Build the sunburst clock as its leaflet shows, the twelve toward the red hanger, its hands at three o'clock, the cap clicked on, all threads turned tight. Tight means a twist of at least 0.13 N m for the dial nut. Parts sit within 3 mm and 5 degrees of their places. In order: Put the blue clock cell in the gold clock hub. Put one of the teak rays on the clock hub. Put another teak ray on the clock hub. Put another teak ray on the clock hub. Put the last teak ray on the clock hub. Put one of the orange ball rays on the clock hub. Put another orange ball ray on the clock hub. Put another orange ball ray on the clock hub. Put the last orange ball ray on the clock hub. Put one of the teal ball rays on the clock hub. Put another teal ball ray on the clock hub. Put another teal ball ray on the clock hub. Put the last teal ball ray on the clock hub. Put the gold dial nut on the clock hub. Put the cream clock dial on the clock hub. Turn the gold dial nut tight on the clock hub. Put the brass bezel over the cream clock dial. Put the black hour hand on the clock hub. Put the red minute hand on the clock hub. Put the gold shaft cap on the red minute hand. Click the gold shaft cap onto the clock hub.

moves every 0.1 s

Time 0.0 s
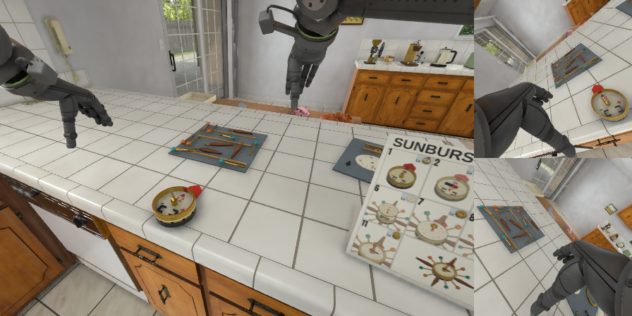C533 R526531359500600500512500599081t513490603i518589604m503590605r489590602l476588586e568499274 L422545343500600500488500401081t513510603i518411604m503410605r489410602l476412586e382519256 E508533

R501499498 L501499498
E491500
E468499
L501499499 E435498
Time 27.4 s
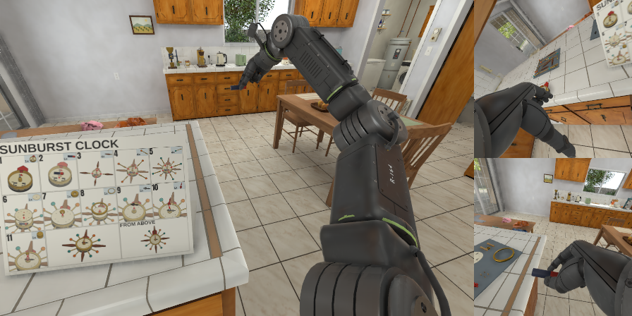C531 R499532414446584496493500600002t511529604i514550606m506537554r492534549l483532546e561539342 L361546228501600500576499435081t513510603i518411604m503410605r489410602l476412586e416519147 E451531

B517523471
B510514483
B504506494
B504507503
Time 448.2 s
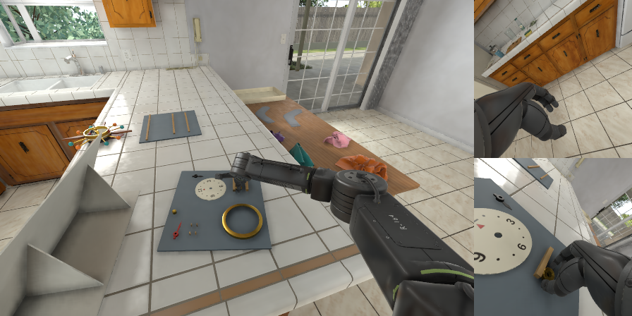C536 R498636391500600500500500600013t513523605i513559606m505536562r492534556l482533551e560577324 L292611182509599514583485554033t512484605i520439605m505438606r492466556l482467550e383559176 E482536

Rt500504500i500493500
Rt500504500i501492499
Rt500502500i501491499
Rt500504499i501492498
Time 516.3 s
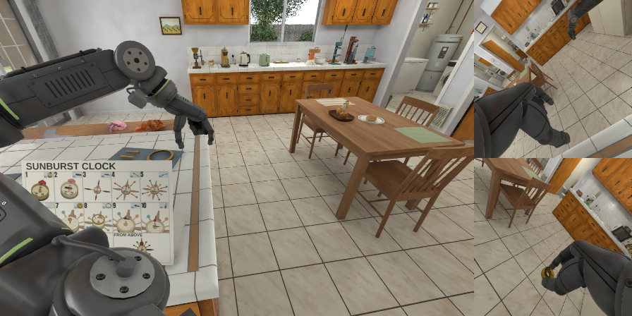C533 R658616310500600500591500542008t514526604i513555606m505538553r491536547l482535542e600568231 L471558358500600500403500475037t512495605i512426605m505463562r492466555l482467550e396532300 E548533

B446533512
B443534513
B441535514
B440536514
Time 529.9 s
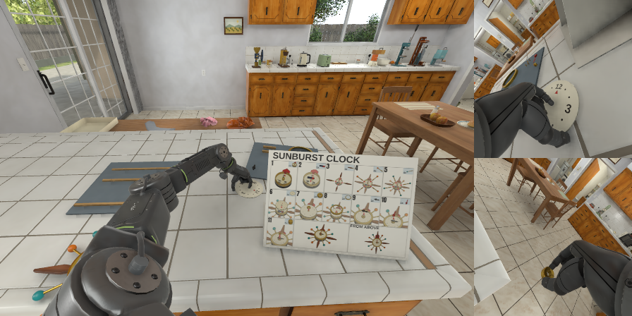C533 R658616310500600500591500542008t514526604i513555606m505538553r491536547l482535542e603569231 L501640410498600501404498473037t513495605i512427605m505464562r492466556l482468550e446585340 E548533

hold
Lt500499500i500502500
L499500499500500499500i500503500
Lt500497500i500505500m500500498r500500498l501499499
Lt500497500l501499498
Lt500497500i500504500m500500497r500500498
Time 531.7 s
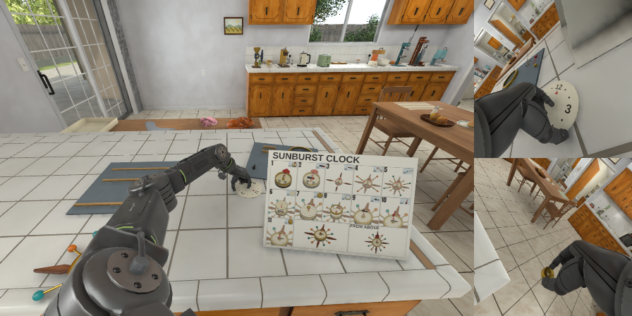C533 R658616310500600500591500542008t514526604i513555606m505538553r491536547l482535542e603569231 L500640410499600501403500474031t513490605i512430606m505463561r492466555l482467549e445585340 E548533

L489500490m500500497
L489500489t500498500r500500498l500500498
L488499489
L489499489m500500499r499499499
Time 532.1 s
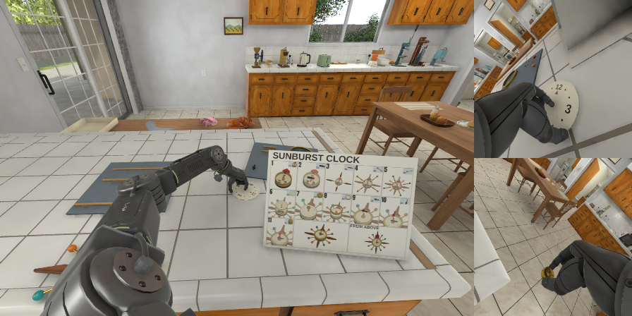C533 R658616310500600500591500542008t514526604i513555606m505538553r491536547l482535542e604569231 L496640407499600502403499474030t513490605i512430606m505463559r492466553l482467547e439584338 E548533

L489500489t500497500r499499499
L491500491
hold
L497500496i501504500
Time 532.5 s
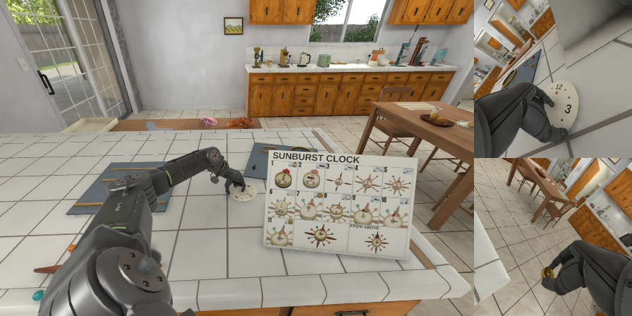C533 R658616310500600500591500542008t514526604i513555606m505538553r491536547l482535542e604569231 L494640405499600501403499474029t513488605i512430606m505463558r491466552l482467547e435583337 E548533

hold
hold
L499499498
hold
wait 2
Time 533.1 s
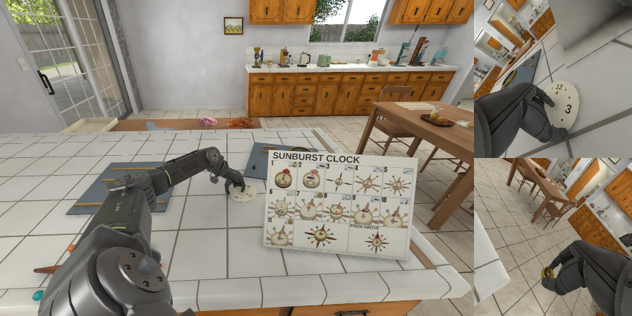C533 R658616310500600500591500542008t514526604i513555606m505538553r491536547l482535542e603569231 L494639404499600501403499474029t513488605i513431606m505463558r491466552l482467547e435582337 E548533

B499496503
B498484512
Lt500499500 B497468523
Li500503500m500500501 B496455533
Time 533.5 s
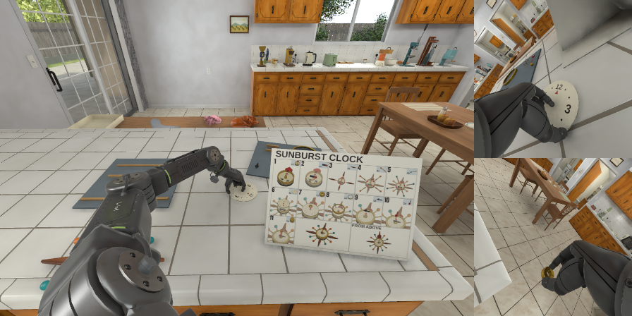C533 R659616309500600499591500542008t514526604i513555606m505538553r491536547l482535542e605568228 L495639404499600501403500474028t512487605i512431606m505463558r491466552l482467547e436582335 E548533

Lt501501500r500500501l501500501 B495449537
B495450536
Li500501500m500500501 B496458531
Lt500502500i500499500m500500503r500500502l500500501 B497471522
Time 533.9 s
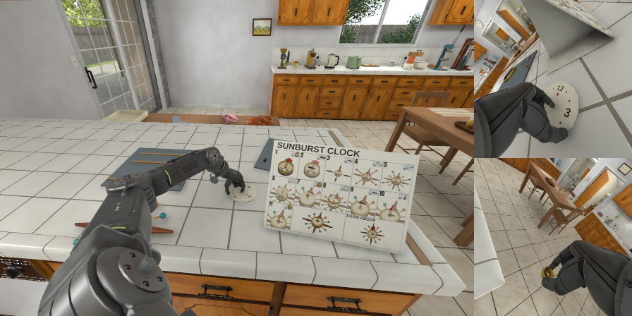C532 R658616310500600500591500542008t514526604i513555606m505538553r491536547l482535542e603569233 L493639405499600502403499474027t513488605i512433606m505463559r491466553l482467548e434583339 E548533

Ll500500501 B499487510
Li500498500l500500501 B501505496
Lr500500501l500500501
Li500499500l500500501
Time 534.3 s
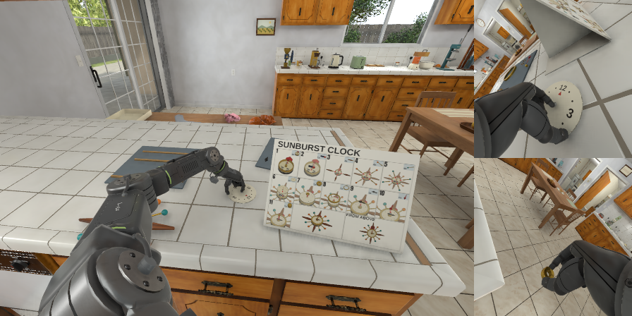C533 R658616310500600500591500542008t514526604i513555606m505538553r491536547l482535542e603568231 L494639405499600501403500474030t513490605i513431606m505463562r491466555l482467549e435582337 E548533

hold
Li500502500
hold
hold
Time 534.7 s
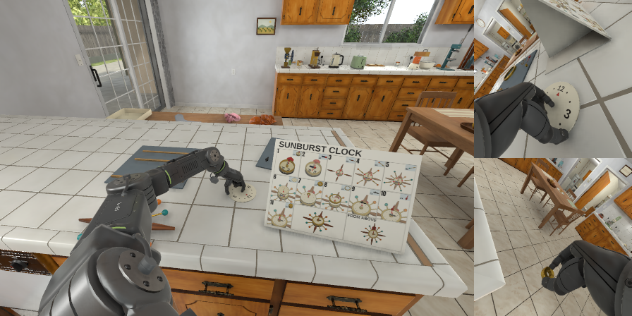C533 R658616310500600500591500542008t514526604i513555606m505538553r491536547l482535542e603569231 L494639405499600501403499474030t512490605i512431606m505463562r491466555l482467550e434582337 E548533

hold
hold
hold
hold
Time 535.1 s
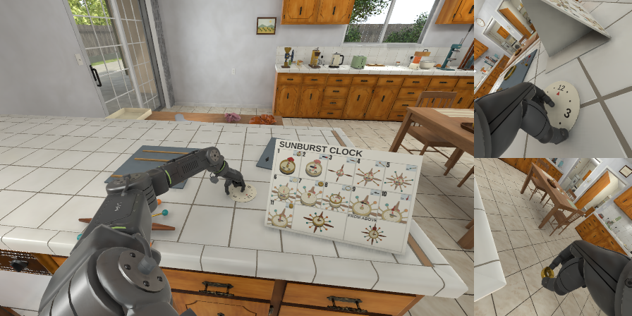C533 R658616310500600500591500542008t514526604i513555606m505538553r491536547l482535542e604569231 L494639404499600501403499474030t513490605i513431606m505463562r491466555l482467550e435582337 E548533

L500499498
hold
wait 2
Lt499505500i500496500
L499499499499500501500t499506500
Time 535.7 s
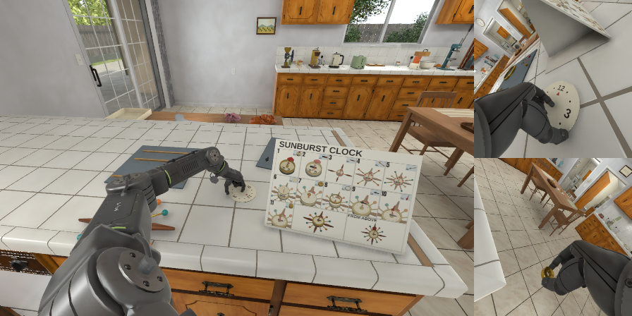C533 R658616310500600500591500542008t514526604i513555606m505538553r491536547l482535542e603569231 L494639404499600501403499474032t513491605i513430606m505463562r491466555l482467550e435582337 E548533

L498500500498500502500
L499500500498500502500
L499500499t501500500
hold
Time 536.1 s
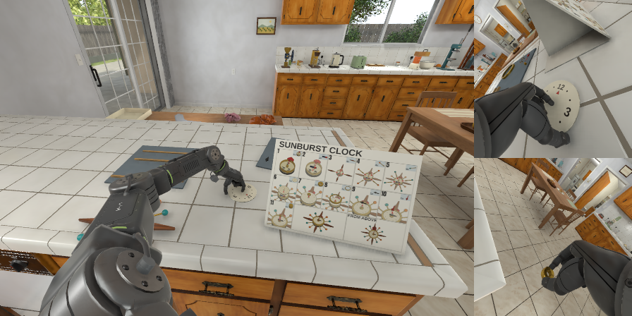C533 R658616310500600500591500542008t514526604i513555606m505538553r491536547l482535542e603569231 L493639405497600499403497474037t513495605i513427606m505463562r491466555l482467550e436583337 E548533

Lt501499500
Lt500499500
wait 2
B500498501
B499491507
B498480516
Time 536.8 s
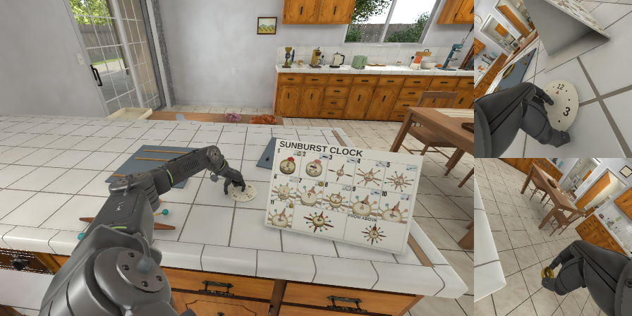C533 R659616309500600500591500542008t514526604i513555606m505538553r491536547l482535542e604569230 L493640404497600499403497474038t513494605i512425605m505463562r491466555l482467550e436582336 E548533

Li501503500 B497467525
Li501505500 B496456534
Li501506500 B496447541
Rt500516494i501485495 Li501505500 B496441545
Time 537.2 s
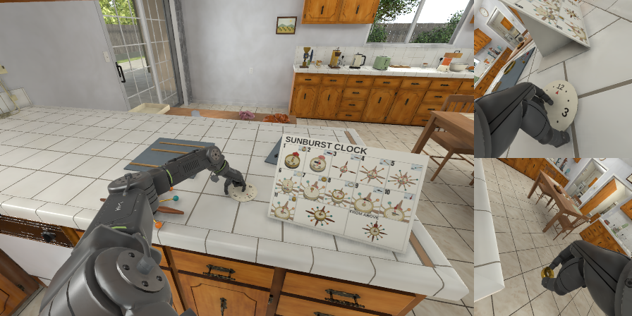C533 R659616309500600500591500542008t514526604i513555606m505538553r491536547l482535542e604569230 L494639404497600499403497474037t513494605i512427605m505463562r491466555l482467550e436582337 E548533

B496438548
Li501502500 B496437549
B496439547
B496444543
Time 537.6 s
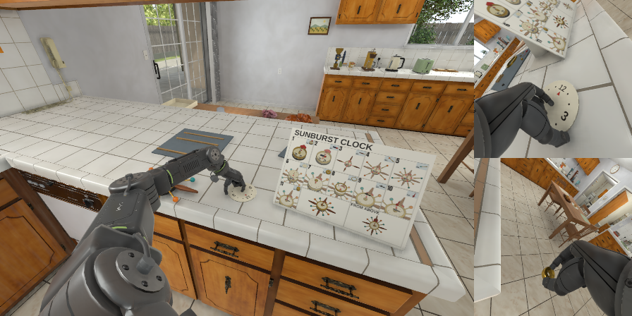C533 R658616310500600500591500542008t513526604i512556606m505538553r491536547l482535542e603569231 L493640405497600499403497474035t512494605i513429605m505463562r491466555l482467550e436583338 E548533

Li501500501 B496452537
B497462529
B498474520
Li499500500 B499487511
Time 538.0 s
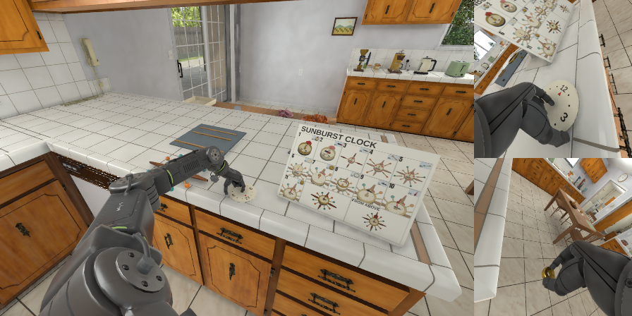C533 R658616310500600500591500542008t513526604i512556606m505538553r491536547l482535542e603569233 L493639405497600499404497474036t512494605i514428606m505463562r491466555l482467550e435583339 E548533

Li499499500
hold
hold
hold
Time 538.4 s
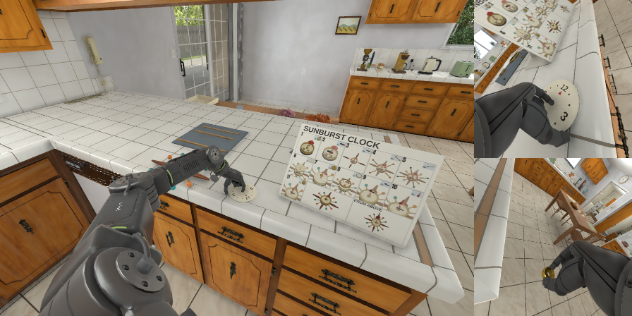C533 R658616310500600500591500542008t513526604i512556606m505538553r491536547l482535542e604569231 L493639404497600499403497474036t512494605i513427606m505463562r491466555l482467550e436582337 E548533

hold
hold
Li500501499
hold
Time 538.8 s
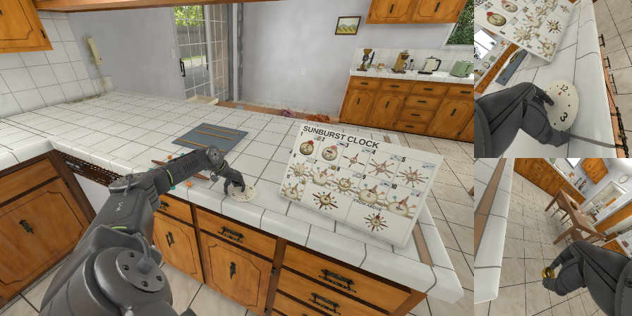C533 R658616310500600500591500542008t513526604i512556606m505538553r491536547l482535542e603569231 L493639405497600499403497474036t512494605i512427606m505463562r491466555l482467550e436583337 E548533

hold
hold
L499499497
L495499494500498500500
L491500491500497500500i500502501
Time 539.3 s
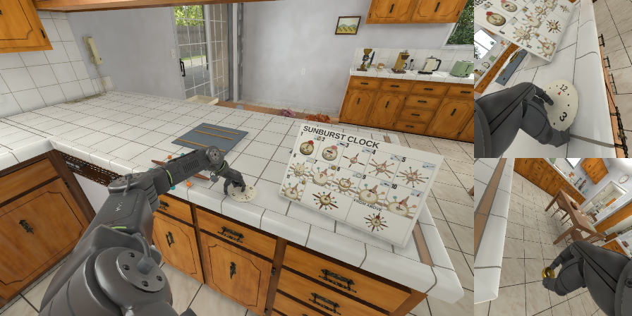C533 R658616310500600500591500542008t513526604i512556606m505538553r491536547l482535542e603569231 L493640404497600499404497474036t512494605i512427605m505463562r491466555l482467550e435582337 E548533

L488500488500495500500
L487500486500495500500
L486500486500495500500
L486500486500495501500i501504501
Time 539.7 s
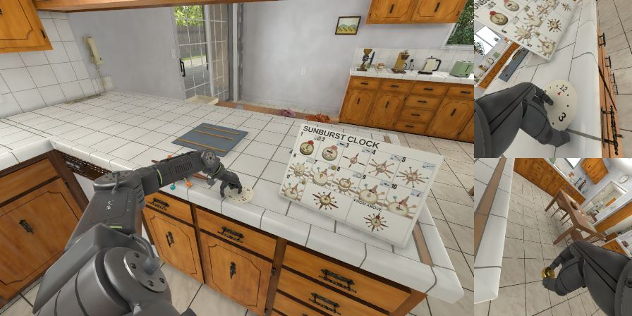C533 R658616310500600500591500542008t513526604i512556606m505538553r491536547l482535542e604569231 L489640401497600499405497468037t513494605i512426605m505463562r491466555l482467550e428579335 E548533

L486500486500495501500
L486500486500495501500i501504500
L486501486499495500500
L486500486499495500500i501504500
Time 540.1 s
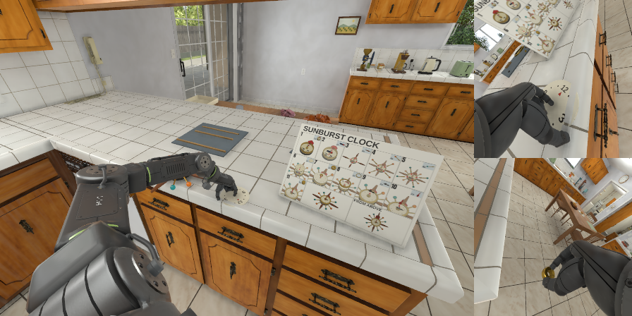C533 R658616310500600500591500542008t513526604i512556606m505538553r491536547l482535542e603569231 L485639397497600500407497463036t513494605i512427605m505463562r491466555l482467550e422572333 E548533

L486500486499495500500
L487500487499496501500
L491500490i501503500
hold
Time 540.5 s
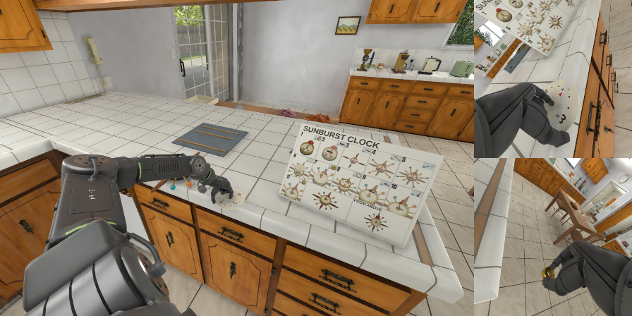C533 R658616310500600500591500542008t513526604i512556606m505538553r491536547l482535542e604569231 L481639393497600499409497458036t513494605i513428606m505463562r491466555l482467550e419566332 E548533

hold
hold
L499501498500500500500
Li500502500
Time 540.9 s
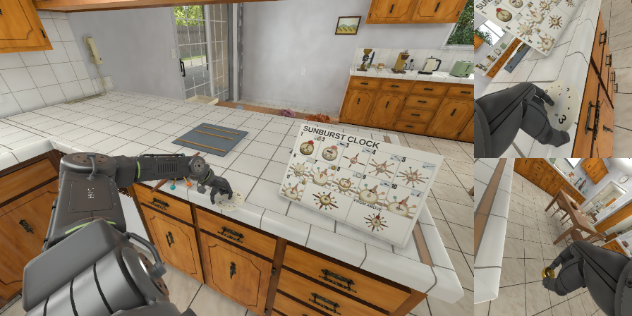C533 R658616310500600500591500542008t513526604i512556606m505538553r491536547l482535542e603569231 L481639393497600499409497458036t513494605i513428605m505463562r491466555l482467550e419565331 E548533

hold
hold
L499501498501500498500i500501500
L498502498502500496500
L498502498503500494500
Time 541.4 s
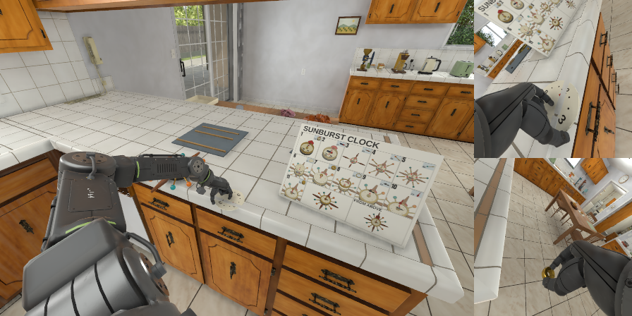C533 R658616310500600500591500542008t513526604i512556606m505538553r491536547l482535542e604569231 L481640393499600500409499458036t513494605i513428605m505463562r491466555l482467550e418564331 E548533

L498502498503500494500
hold
hold
hold
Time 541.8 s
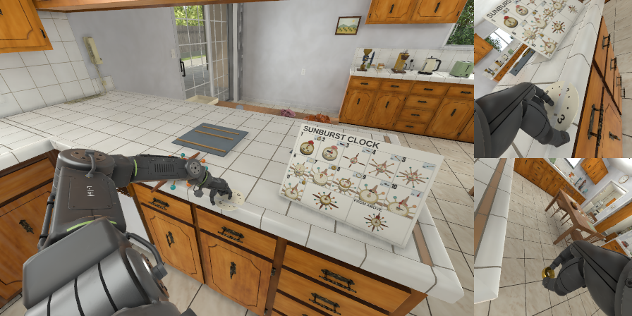C533 R658616310500600500591500542008t513526604i512556606m505538553r491536547l482535542e604569231 L481640393505600502409505458035t513494605i513428605m505463562r491466555l482467550e418563331 E548533

Li500500501
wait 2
Li500498500
Lt500498500i500501500m500500499
Lm500500498r500500499l500500499
Lr500500498
Li500502500m500500498l501500498
Lt500499500
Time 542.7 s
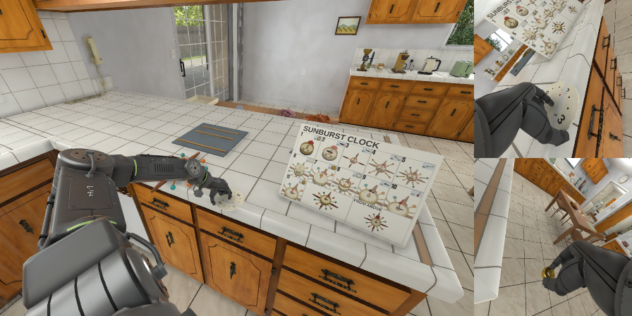C533 R658616310500600500591500542008t513526604i512556606m505538553r491536547l482535542e604569231 L481640393505600502409506458034t513492605i512429606m505463559r491466553l482467548e418563331 E548533

Lr500500499
hold
hold
Lt500498500
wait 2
Lt500498500
hold
Rt502515495 Lt500498500i500501500
hold
Lt500498500
hold
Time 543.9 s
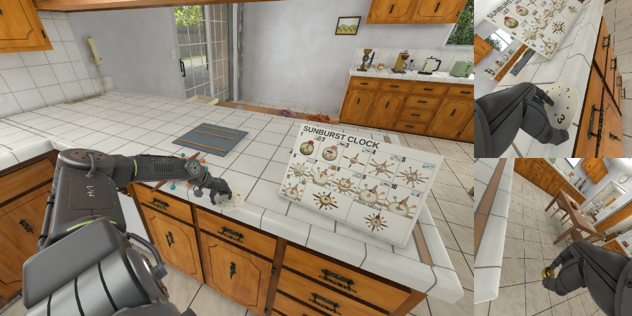C533 R658616310500600500591500542008t513526604i512556606m505538553r491536547l482535542e604569231 L481640393505600502409506458033t513491605i512428606m505463559r492466553l482467548e418563331 E548533

hold
L499500498500498500500t500497500
L499500497500494500500
L500500496500490500500t500498500
L501500495500486500500
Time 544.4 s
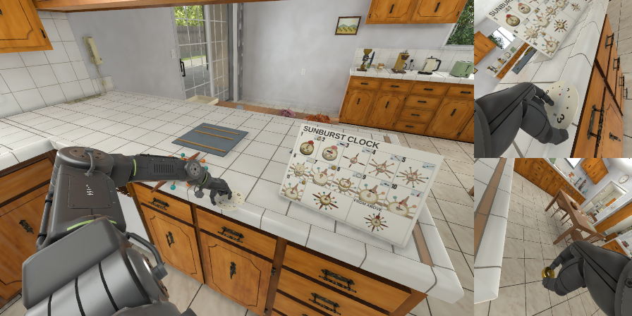C533 R658616310500600500591500542008t513526604i512556606m505538553r491536547l482535542e604569231 L481640392505600503412506453032t512490605i513428606m505463559r492466553l482467548e418561331 E548533

L502500495500484500500t500499499
L502500495500482500500t500500499
L503500495500481500500
L503500494499480499500
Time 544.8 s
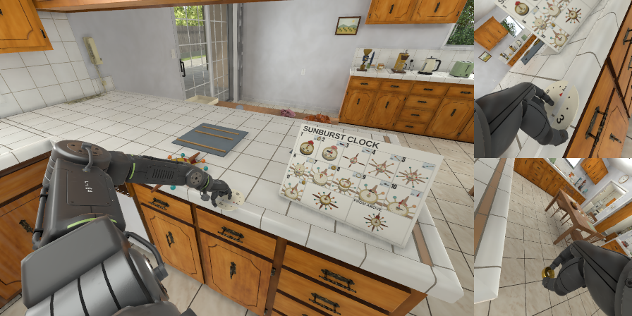C533 R658616310500600500591500542008t513526604i512556606m505538553r491536547l482535542e603569232 L481640391504600503422505437033t512491604i513428606m505463559r492466553l482467548e417558331 E548533

L504500494499478499500t501499501i500501500
L505500495499477499500t501498501
L505500495499476498500t501499501
L505500496499475498500t501498501
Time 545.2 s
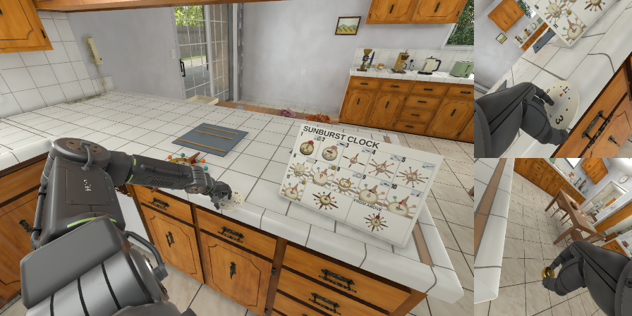C533 R658616310500600500591500542008t513526604i512556606m505538553r491536547l482535542e604569231 L483640389505600503440505420033t512491605i513427606m505463559r492466553l482467548e417557331 E548533

L506500496499475498500t501497500
L506500496499475498500
L506500497500475497500t501498500
L506500497500475497500t501500499
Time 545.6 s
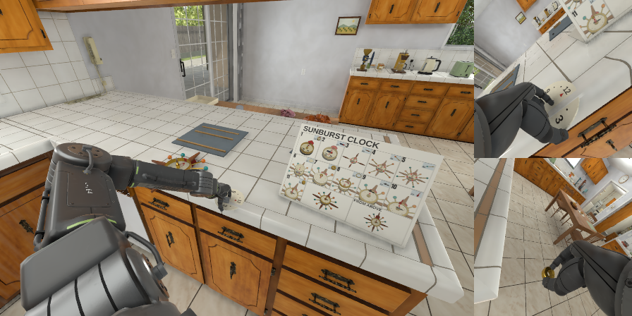C533 R658616310500600500591500542008t513526604i512556606m505538553r491536547l482535542e603569231 L485640388506600503464505407032t513490605i513427605m505463559r492466553l482467548e417560331 E548533

L506500497500475497500
L506500498499476496500t501501499
L505499498499477496500t501500500
L505500498500478496500t501498500
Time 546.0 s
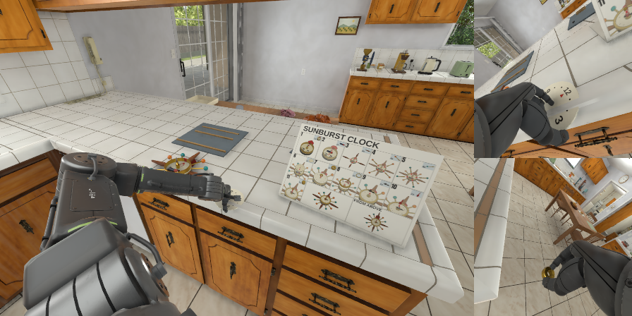C533 R658616310500600500591500542008t513526604i512556606m505538553r491536547l482535542e603569231 L487640388510599505490506401034t513492604i513427606m505463559r492466553l482467548e418566331 E548533

L505500499500480497500t500497501
L504500499500481497500t500498500i500501500
L504500499500483497500t500498501
L504500499500485497500t500498500
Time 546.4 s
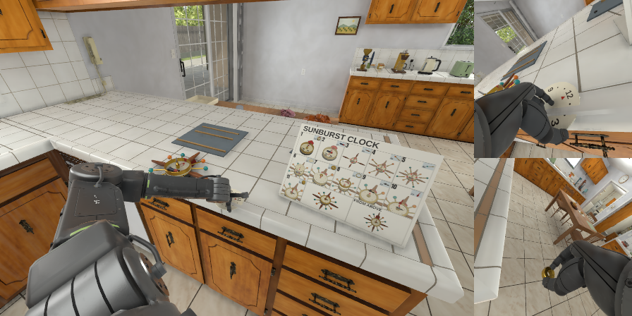C533 R658616310500600500591500542008t513526604i512556606m505538553r491536547l482535542e603569231 L488640388512599507512506401032t513490604i513427605m505463559r492466553l482467548e420572332 E548533

L503500499501489497500
L502499499500493498500
hold
L500500499t499500500
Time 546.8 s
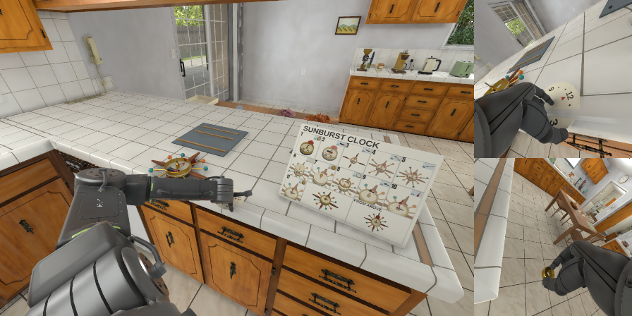C533 R658616310500600500591500542008t513526604i512556606m505538553r491536547l482535542e603569231 L489640388514599509522506403032t513489605i513427605m505463559r492466553l482467548e422575332 E548533

Lt499501500
hold
Lt500501499
Lt501500500i500501500
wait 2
L499500497
L498500496
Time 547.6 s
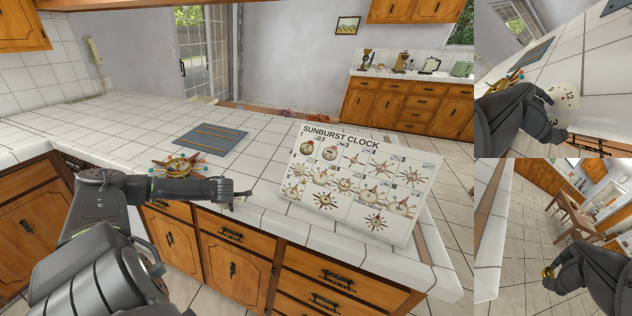C533 R658616310500600500591500542008t513526604i512556606m505538553r491536547l482535542e603569231 L489640388514599509522506403033t513490605i513426605m505463559r492466553l482467548e422575332 E548533

L497500494i500501500
Rt501515495i503483495 L497499493500500500500
L497500492
L497500493
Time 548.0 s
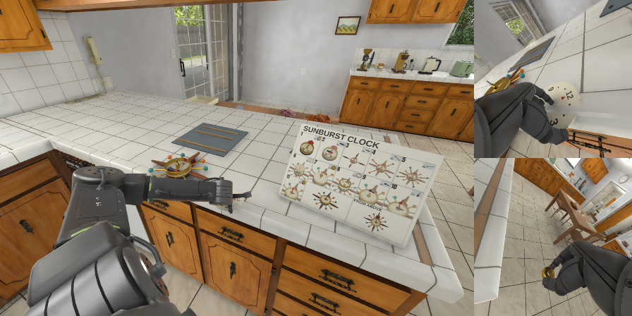C533 R658616310500600500591500542008t513526604i513556606m505538553r491536547l482535542e603569231 L488640386514599509522506403033t513490605i513426605m505463559r492466553l482467548e421573331 E548533

L497500494
Li500501500
L499499497
hold
L500500498
hold
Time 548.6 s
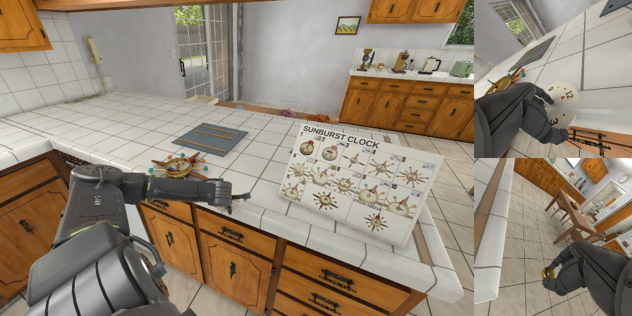C533 R658616310500600500591500542008t513526604i513556606m505538553r491536547l482535542e603569231 L488640385514599509522506403033t513490605i513425605m505463559r492466553l482467548e420572331 E548533

hold
Li500501500
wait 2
L500493499t499505500i499502500m500500503r500500502l500500501
L500486499
L499474498
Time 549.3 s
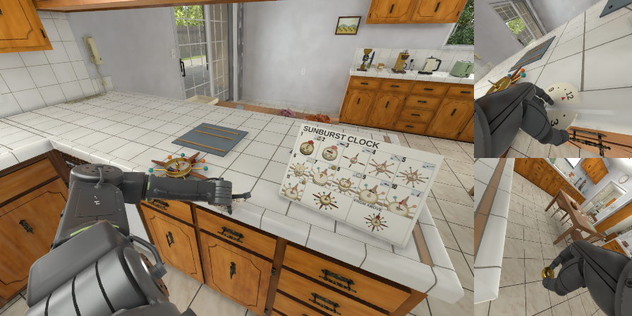C533 R658616310500600500591500542008t513526604i513556606m505538553r491536547l482535542e603569231 L488640385514599509522506403035t513492605i513426605m505464561r492466554l482467548e420571331 E548533

L498464495r500500501l500500501
L495455491r500500501l500500501
L492449486
L489447480l500500501
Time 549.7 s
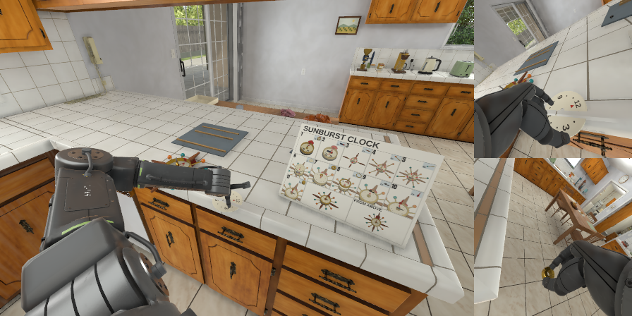C533 R658616310500600500591500542008t513526604i513556606m505538553r491536547l482535542e604569231 L487626383514599509522506403038t512495605i512427605m505463562r492466555l482467549e418560331 E548533

L487448476
L487455477
L488464480
L492477486
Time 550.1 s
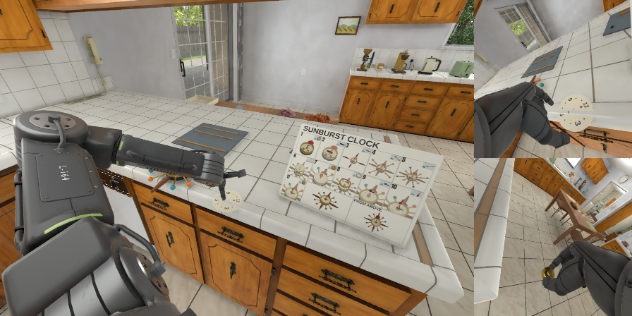C533 R658616310500600500591500542008t513526604i513556606m505538553r491536547l482535542e604569231 L483613377514599509522506403038t512495605i512427605m505463562r492466555l482467550e415540326 E548533

hold
hold
hold
hold
